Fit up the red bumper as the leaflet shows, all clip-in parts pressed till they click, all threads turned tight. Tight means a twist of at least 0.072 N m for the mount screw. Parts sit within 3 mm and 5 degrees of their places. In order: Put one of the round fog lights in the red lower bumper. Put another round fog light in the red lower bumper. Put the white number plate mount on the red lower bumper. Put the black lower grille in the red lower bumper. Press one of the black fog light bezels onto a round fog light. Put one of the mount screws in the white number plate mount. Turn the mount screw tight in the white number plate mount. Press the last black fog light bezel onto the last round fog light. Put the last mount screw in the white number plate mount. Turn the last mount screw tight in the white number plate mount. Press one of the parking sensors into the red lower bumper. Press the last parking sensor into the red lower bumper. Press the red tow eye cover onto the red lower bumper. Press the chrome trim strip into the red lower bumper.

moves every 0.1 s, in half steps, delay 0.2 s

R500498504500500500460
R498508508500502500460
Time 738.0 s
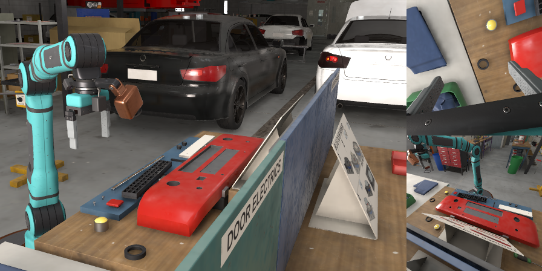C516 R427579509500600500546500589110

R498522516500504500460
R495550532500508500500
R493576548500512500500
R493600560500516500500
R491614566500518500500
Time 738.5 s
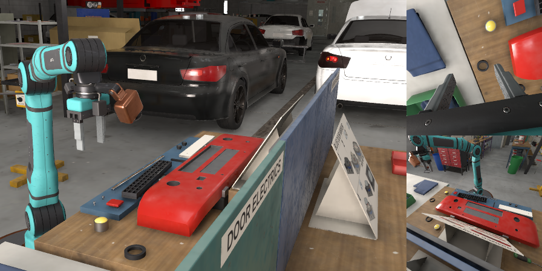C516 R427584511500600500548500588066

R491620568498518500500
R491622568498516500500
R491622568500516498500
R493624564500516498500
R493626558500518498500
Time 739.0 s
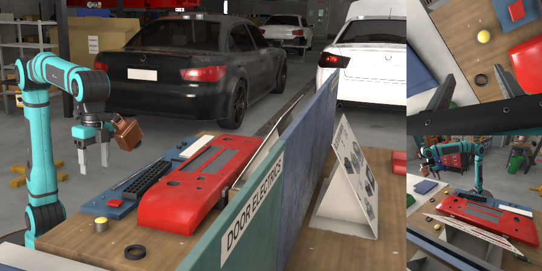C516 R426606523499600500557501582066

R493628550500518500500
R495622542500518500500
R495610530500518500500
R496586520500514500500
R496560510500510500500
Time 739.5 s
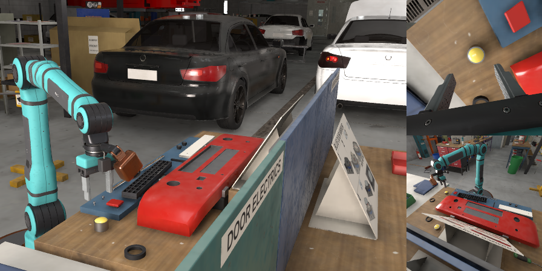C516 R425630532500600500566500575066

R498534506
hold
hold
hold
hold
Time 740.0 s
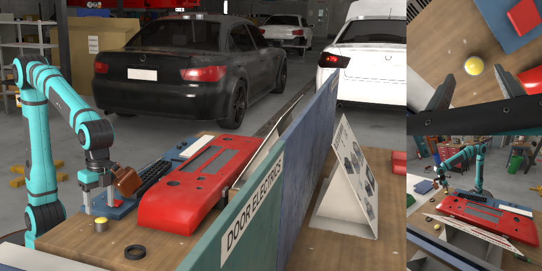C516 R424641534499600500571500571066

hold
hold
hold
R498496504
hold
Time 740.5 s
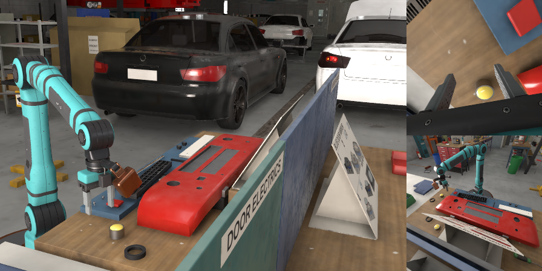C516 R424641534499600500570500571066

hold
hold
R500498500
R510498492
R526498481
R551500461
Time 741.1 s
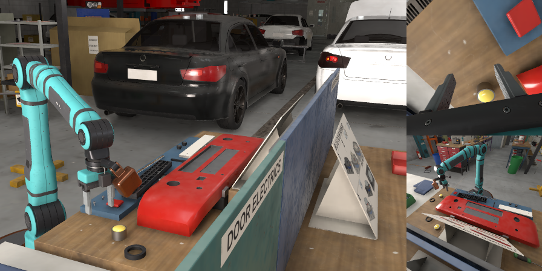C516 R424641534499600500570500571066

R573502444
R579516438
R575530442498502498500
R553544459
R530548479
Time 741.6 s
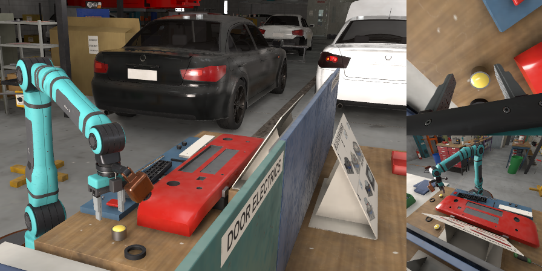C516 R435642525499600501570500571066

R512540492
R504530500
R500518502
hold
hold
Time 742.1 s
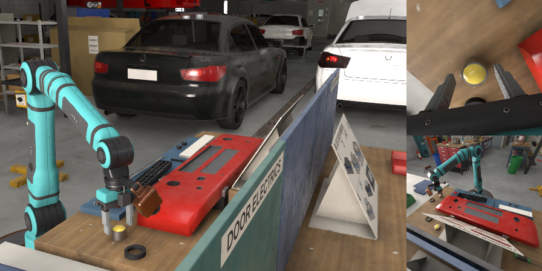C516 R440650521500600500571500570066

R500498502500500500460
R500496502500500500460
R500496502500500500460
R498496502500500500490
R498496502500500500490
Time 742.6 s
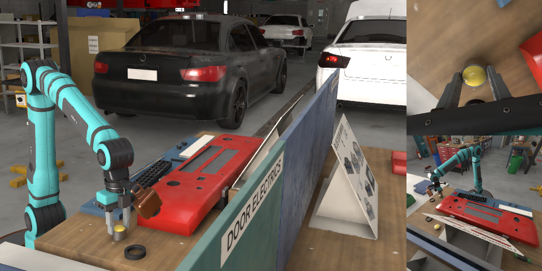C516 R441651521500600500571500570042

R498496502500500500490
hold
hold
R500498502
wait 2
R500480502
R500460502500502500500
R502424506500512500500
R504398512500526500500
R513380524500540500500
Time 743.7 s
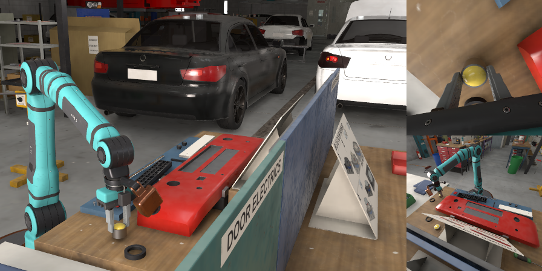C516 R441648521500600500571500570042

R523380539500546500500
R537394559500550500500
R550410575500552500500
R562434595500552500500
R574456612500550500500
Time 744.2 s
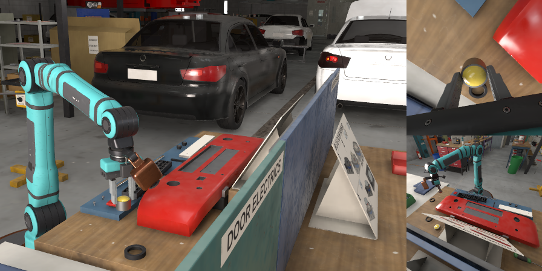C516 R444628527500600500587500549042

R579476622500548500500
R583486628500546498500
R585494630500542498500
R585498630500540498500
R585506628502538498500
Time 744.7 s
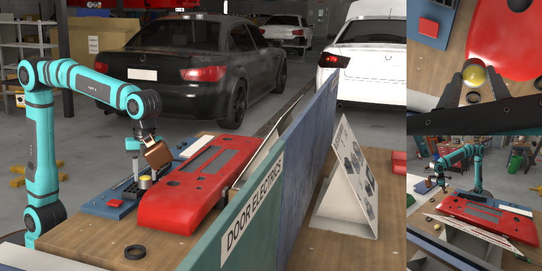C516 R459621548500600499598501518042

R581512624502540500500
R568520601502540500500
R550524577502538500500
R529524545500530498500
R514520522500520498500
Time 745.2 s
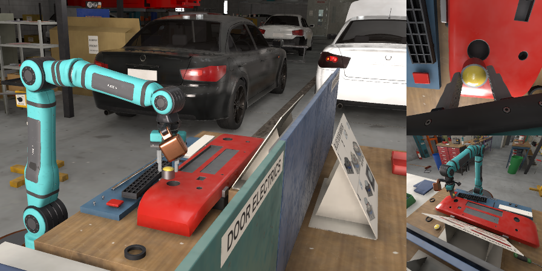C516 R474623570499600499600501492042

hold
hold
R498500502
hold
hold
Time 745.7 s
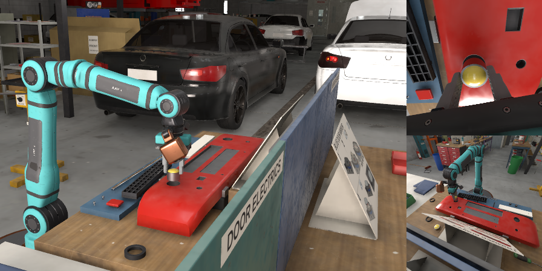C516 R477626574500600500598500481042

R498506500
R498516498
R498524498
R498528498
R498528500
R498528500
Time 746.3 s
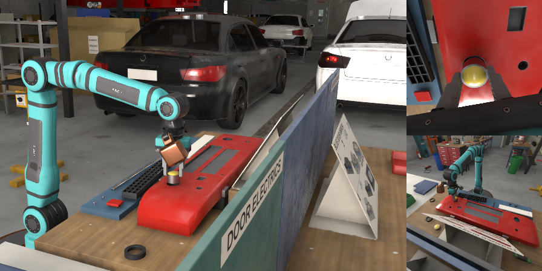C516 R477629574500600500598500481042

R498528500
R498526500
R498524500
R498522500
R498516500
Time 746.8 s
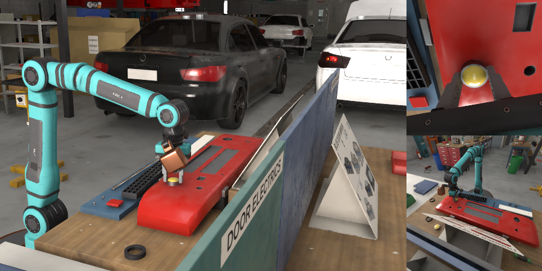C516 R477634574500600500598500481042

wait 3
R498510500
R498508498
hold
R500506498
R500506500
hold
R500506502
hold
R498506502
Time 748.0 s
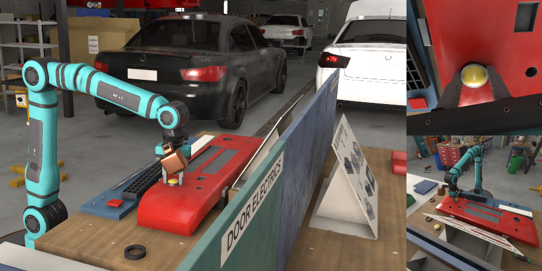C516 R477635574500600500598500481042

R496506502
hold
R496506500
hold
R498506500
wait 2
R498506498
R496506496
R498506496
R500506498500500500500
R502506500
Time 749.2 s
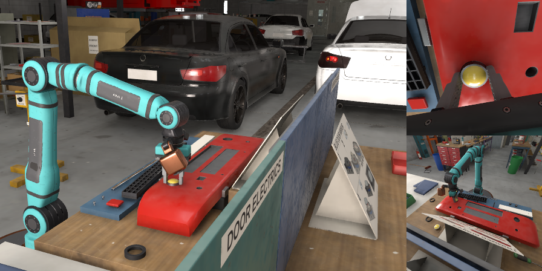C516 R477635574500600500598500481042

R502506502
R502506504
R500506506
R496506504
R494506504
R492506502
R492506500
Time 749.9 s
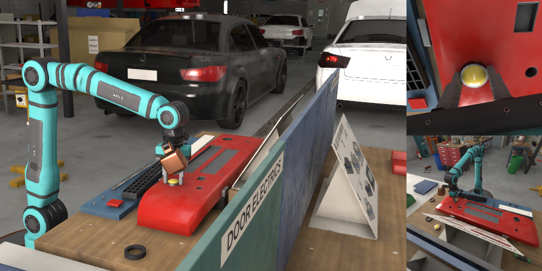C516 R477635574500600499598500480042

R496506498
R498506498
R500506500
hold
hold
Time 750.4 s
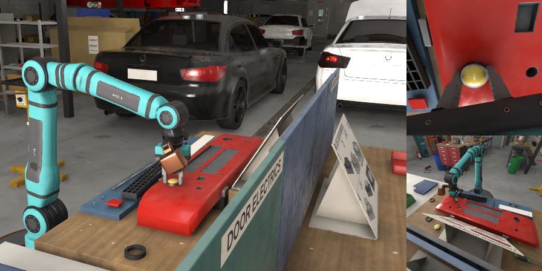C516 R477635574500600500598500481042

R500502500
R500500502500500500514
hold
R498498502
hold
R498496502
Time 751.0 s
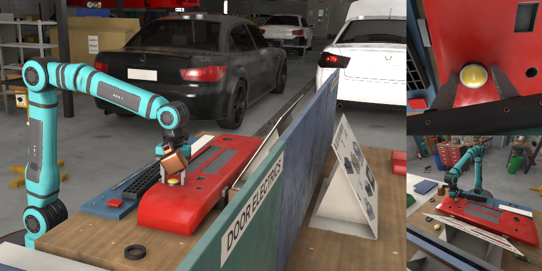C516 R477635574500600500598500481056

R498486500
R498474500500504500500
R500466498500514500500
R502466498500528500500
R508470494500540500500
R514472490500546500510
R524476485500550500500
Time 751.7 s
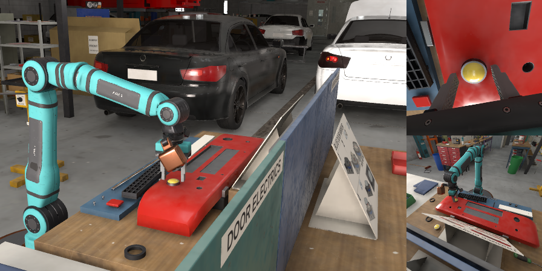C516 R477632574500600500597500475056

R532478481500550498500
R541482477500552498500
R547488473500552500500
R551492471500552500500
R551496471500550500500
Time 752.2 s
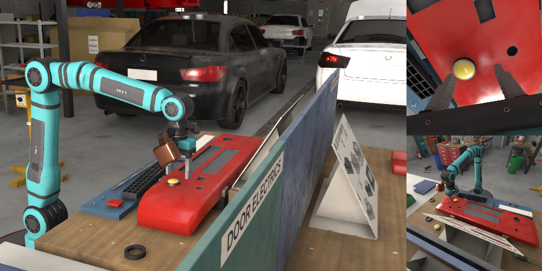C516 R482627571500600500584500446066

R547496473500550500500
R545496475500550500500
R543498477500552500500
R547498475500550500500
R563498467500540500500
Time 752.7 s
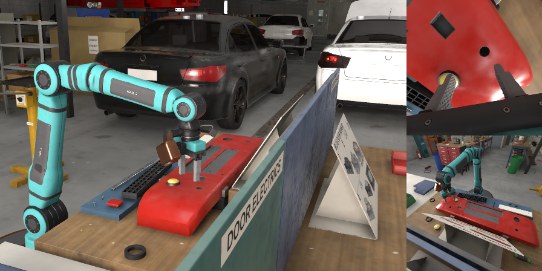C516 R491627566500600500561500421066

R583498458500530500500
R607498448
R623500443
R631500441
R633504439
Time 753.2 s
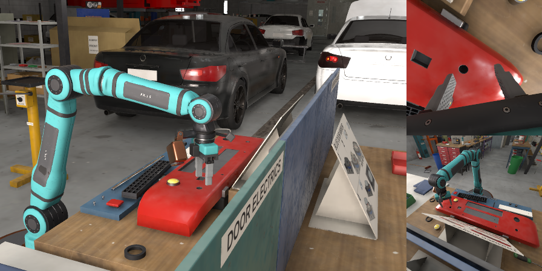C516 R505626559500600500539500408066

R633518441
R625534445
R603558456
R575572468
R544566481
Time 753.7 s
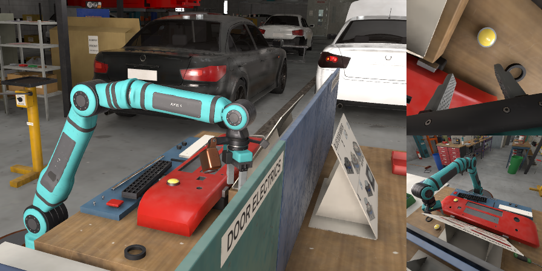C516 R530629547499600500538500407066

R520550490
R506528496
R500512500
hold
hold
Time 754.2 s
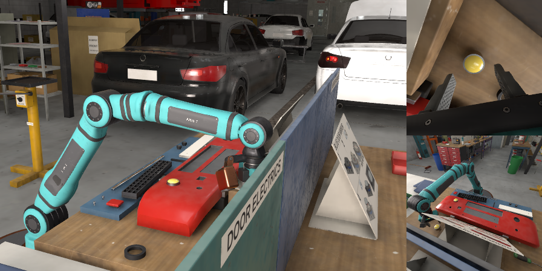C516 R540640543500600500538500407066

hold
hold
R498512502
R498528502
R498544502
R500550502
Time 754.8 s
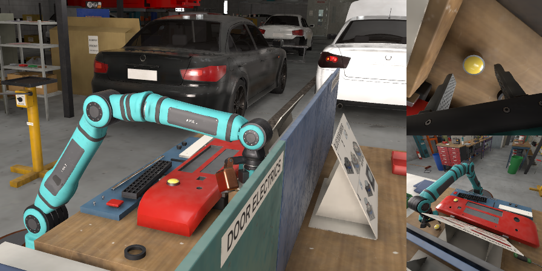C516 R540641543500600500538500407066

R498544502
R498532502
R498518500
hold
hold
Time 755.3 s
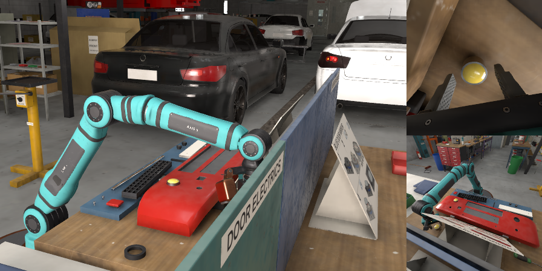C516 R540650543500600500538500407066

R498498500500500500460
R498498502500500500460
R498496502500500500460
R498498502500500500460
R498496502500500498490
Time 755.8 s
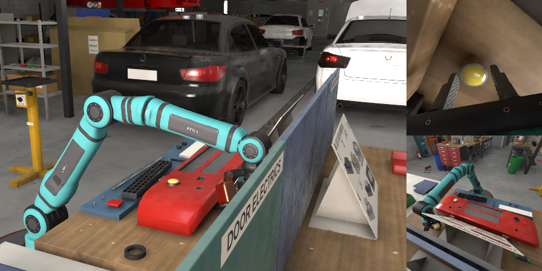C516 R540651543500600500538500407043

R498496500500500498490
R498496500500500500490
hold
hold
hold
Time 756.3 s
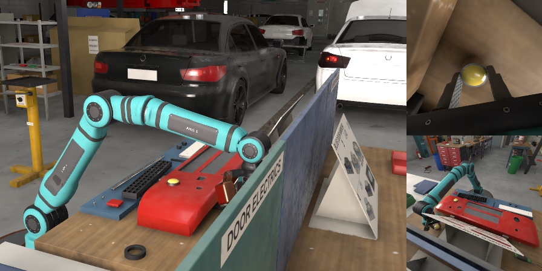C516 R540651543500600500538500407042

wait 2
R500480502
R498460502
R496422502500498498500
R488392506500496498500
R470370511500492500500
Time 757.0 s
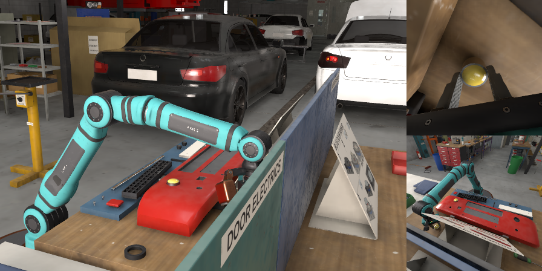C516 R540649543500600500538500407042

R449366523500490500500
R419384534500490500500
R395408548500490500500
R375440559500490500500
R370466571500490500500
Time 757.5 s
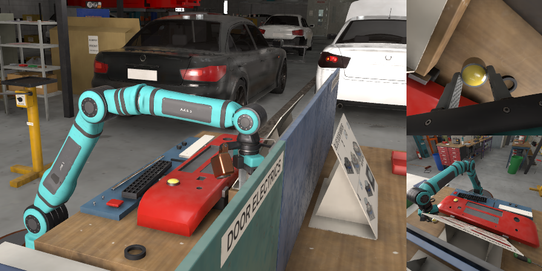C516 R534628546500600500542500409042

R380484591500490500500
R398494612500490502500
R425496632500488502500
R451498645500490502500
R477498654500490500500
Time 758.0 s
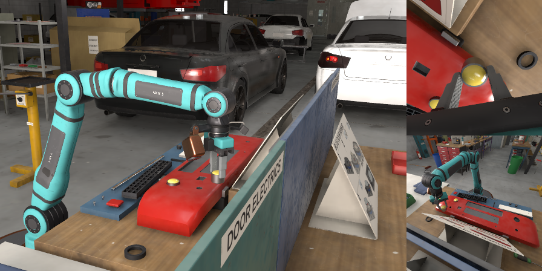C516 R512621560501600500548500412042

R495498656500492500500
R511496656502492500500
R521498656502492500500
R527496657502492500500
R529496657502492500500
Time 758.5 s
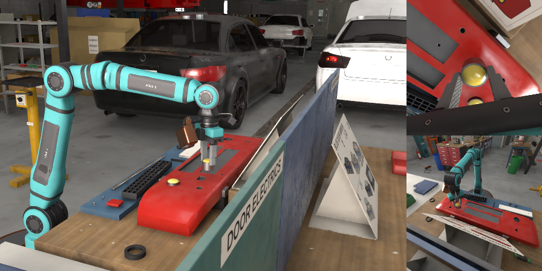C516 R507621588500600499553499415042

R531496657502492500500
R533498655502492500500
R533498655502492498500
R533496655502492498500
R533496655502492498500
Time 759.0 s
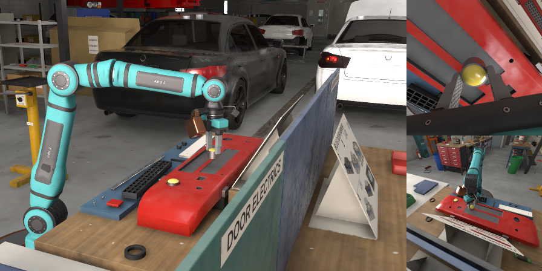C516 R513621618499600499558500418042

R533496655500492500500
R533498655500492500500
R533498655502492500500
R531496655502492500500
R533498655502492500500
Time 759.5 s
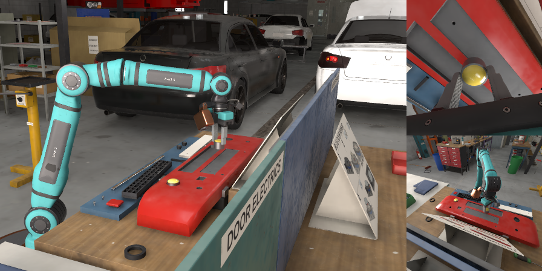C516 R519621647500600499562499421042

R533498655502492500500
R533498657502492498500
R533500655502492498500
R531502653
R529512641502494500500
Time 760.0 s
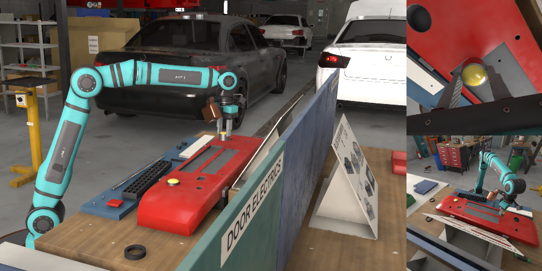C516 R526621677500600499566500425042

R525520625502492500500
R516526588
R509526552500494500500
R502516522
R500508508
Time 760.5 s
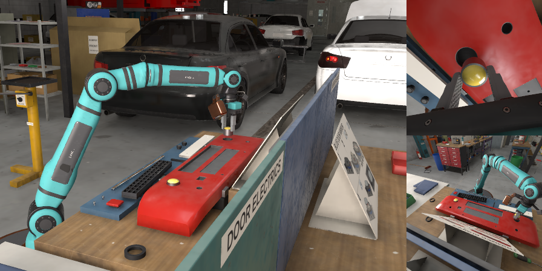C516 R532624703500600500569500428042

hold
hold
hold
hold
hold
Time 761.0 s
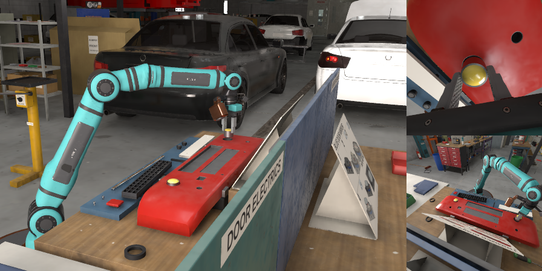C516 R532627706500600499570500429042

hold
R496494496
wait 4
R496506500
R494516500
R494524502
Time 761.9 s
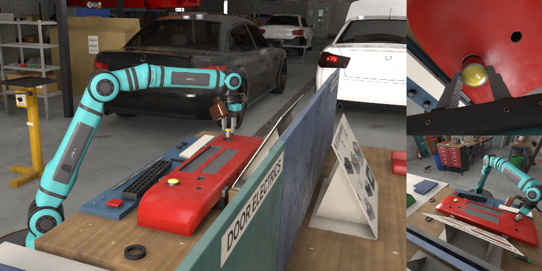C516 R532626705500600499570500429042

R494528500
R496528500
R496528500
R498528498
R498526500
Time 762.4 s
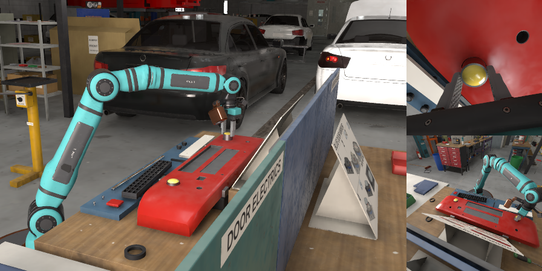C516 R532631706500600499570500429042

R498516498
hold
hold
hold
R498500500500500500514
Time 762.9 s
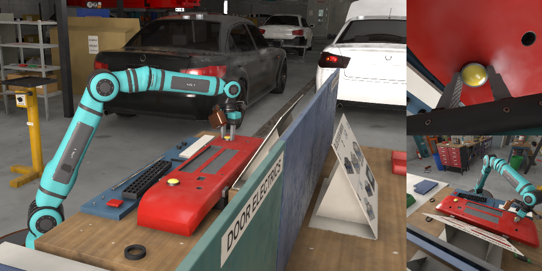C516 R532635706500600500570500429042

hold
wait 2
R498492500
R498478500
R490460510500494498500
R475446529502484498500
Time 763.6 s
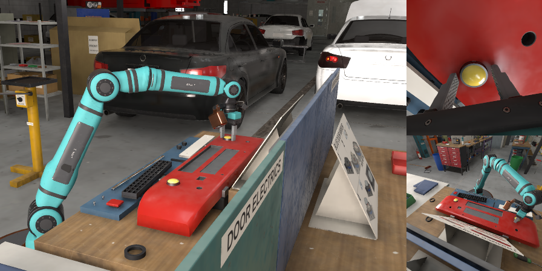C516 R532635706500600500570500429056

R455448559502476498500
R436460585502474498500
R424476602502476498519
R416488612502478498500
R414502614504476498500
